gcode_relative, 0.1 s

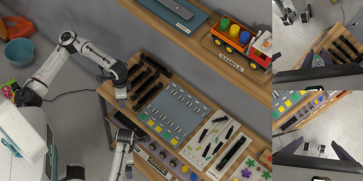R 445 0 98, 1 0 -100, 2 -100 0, 128. L 437 277 132, 0 0 -100, -2 100 0, 36. Base. Camera 469 -605 1734, 2 50 -86, 100 -8 -2

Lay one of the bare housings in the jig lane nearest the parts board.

T2 G91 G1 X0.3 Y0.8 Z0.1
M100 (base) 18.2 0.0 0.0
